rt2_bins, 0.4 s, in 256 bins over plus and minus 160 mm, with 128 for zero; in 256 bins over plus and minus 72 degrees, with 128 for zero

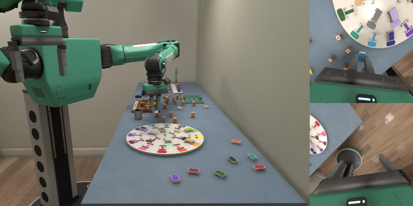R 451 -362 310, 0 0 -100, 0 -100 0, 110. L 454 182 81, 0 0 -100, -54 -84 0, 19. Base. Camera 1021 -722 387, -51 82 -25, 85 53 -1

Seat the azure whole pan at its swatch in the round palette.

0 128 127 128 128 128 128 0 151 82 117 129 128 125 226 128 128 128
